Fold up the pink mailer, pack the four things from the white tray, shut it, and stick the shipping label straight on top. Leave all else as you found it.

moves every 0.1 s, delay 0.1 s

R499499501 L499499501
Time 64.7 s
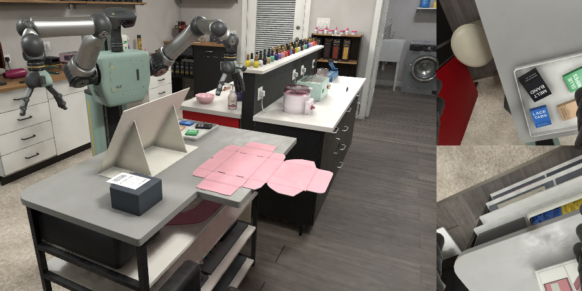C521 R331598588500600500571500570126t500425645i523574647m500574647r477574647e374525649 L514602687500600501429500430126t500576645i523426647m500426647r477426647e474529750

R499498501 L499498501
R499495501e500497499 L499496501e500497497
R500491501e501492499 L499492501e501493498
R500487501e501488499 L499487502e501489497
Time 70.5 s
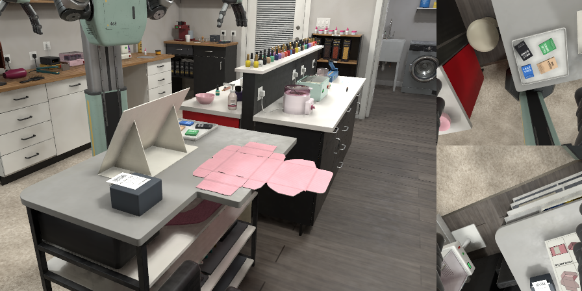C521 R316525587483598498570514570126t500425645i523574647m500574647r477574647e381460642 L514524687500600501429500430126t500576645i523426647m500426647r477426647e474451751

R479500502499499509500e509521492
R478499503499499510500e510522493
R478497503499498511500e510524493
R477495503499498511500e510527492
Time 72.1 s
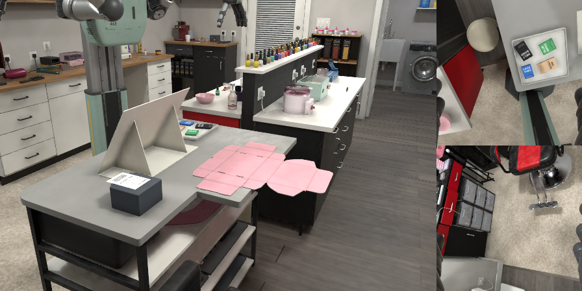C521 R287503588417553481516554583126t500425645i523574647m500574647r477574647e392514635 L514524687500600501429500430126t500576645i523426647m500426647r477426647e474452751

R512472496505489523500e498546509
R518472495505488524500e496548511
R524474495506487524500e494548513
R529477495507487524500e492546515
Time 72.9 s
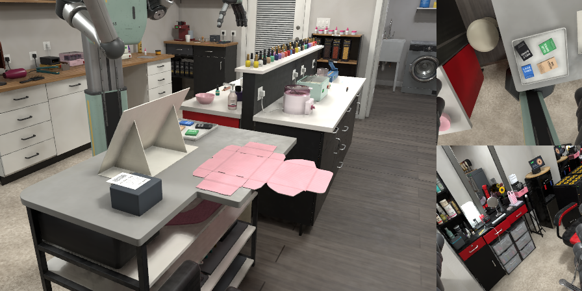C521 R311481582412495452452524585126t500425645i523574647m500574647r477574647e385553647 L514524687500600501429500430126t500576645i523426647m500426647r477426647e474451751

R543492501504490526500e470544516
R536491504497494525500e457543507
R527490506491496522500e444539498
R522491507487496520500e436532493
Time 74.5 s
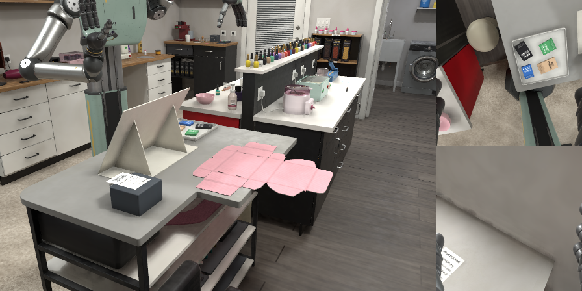C521 R406521585554427458446432550126t500425645i523574647m500574647r477574647e296564636 L514524687500600501429500430126t500576645i523426647m500426647r477426647e474452750

R555540503512487536500e485469480
R546541508510490536500e488470482
R536547512509491537500e489471485
R527549516506493536500e492472485
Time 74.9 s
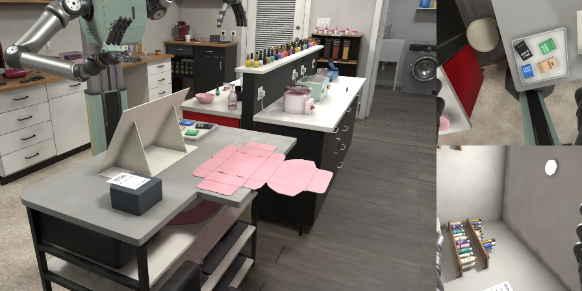C521 R426542587588472461483406531126t500425645i523574647m500574647r477574647e290552629 L514524687500600501429500430126t500576645i523426647m500426647r477426647e474452750

R524546525503491533500e500477485
R529534537501487526500e512485484
R537517547500483516500e524494484
R540503553499481508500e531499485
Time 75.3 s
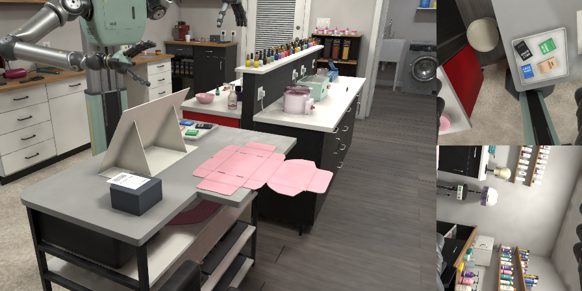C521 R437559598596506473513405528126t500425645i523574647m500574647r477574647e293546623 L514524687500600501429501430126t500576645i523426647m500426647r477426647e474452750

R539497557498479506500e534498485
R535496557498479506500e535495485
R530496556497480506500e536493486
R525497555496480506500e536490486
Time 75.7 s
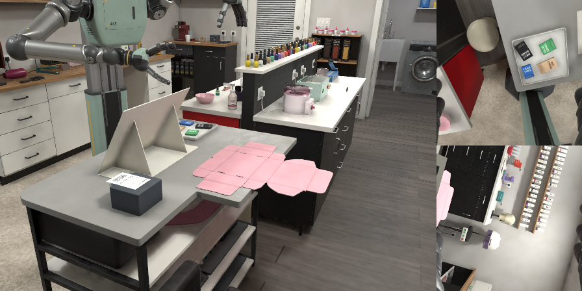C521 R455559625599516505513407535126t500425645i523574647m500574647r477574647e307544617 L514524687500600501429500430126t500576645i523426647m500426647r477426647e474451751

R520499553495480507500e535488487
R514501550494481508500e534484488
R510503547493482508500e533482489
R506506543492483509500e533480490
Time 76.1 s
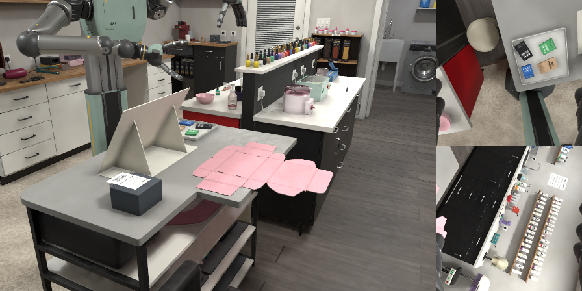C521 R461560645592526527512411545126t500425645i523574647m500574647r477574647e321538612 L514524687500600501429500430126t500576645i523426647m500426647r477426647e474451751

R501508539492484510500e531477491
R497509533491485510500e530473492
R494510527490486510500e528474494
R492511522490487511500e528474496
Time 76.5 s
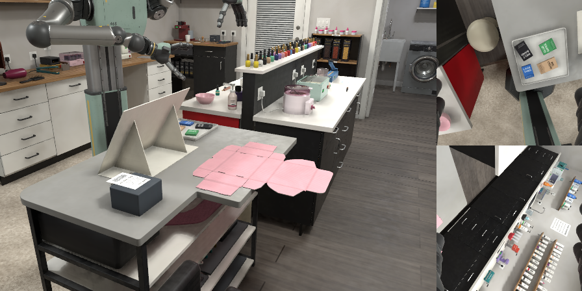C521 R461565662577546544512421561126t500425645i523574647m500574647r477574647e333527609 L514524687500600501429500430126t500576645i523426647m500426647r477426647e474452751

R490511517490488511500e525473497
R488511511489489511500e523471498
R487511507488490512500e524471500
R486510502488492512500e523469501
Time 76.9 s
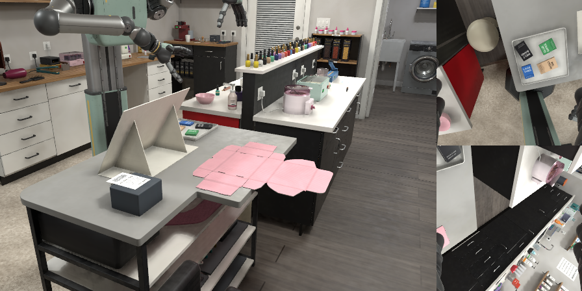C521 R457570667563562547513432572126t500425645i523574647m500574647r477574647e343515608 L514524687500600501429500430126t500576645i523426647m500426647r477426647e474451751

R485510497488493511500e519470502
R484509493488494511500e517472503
R484506490489495511500e515472503
R483505487489496510500e513473505
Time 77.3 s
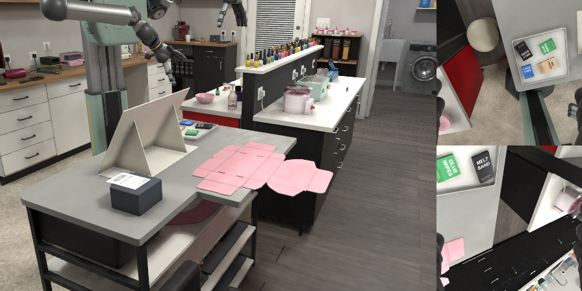C521 R451575665547579540515448584126t500425645i523574647m500574647r477574647e349503609 L514524687500600501429500430126t500576645i523426647m500426647r477426647e475451751

R484503485488497509500e511473505
R484502484488498510500e512475506
R485499483489499509500e511475507
R485498481490499509500e509476507
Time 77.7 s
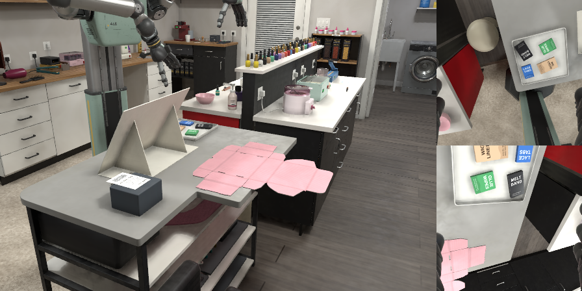C521 R443576656532591525519468593126t500425645i523574647m500574647r477574647e353491611 L514524687500600501429500430126t500576645i523426647m500426647r477426647e474451751

R485498481490499508500e509478508
R486496480490500508500e507479507
R487495481491501507500e506481507
R487494482492501506500e506482508
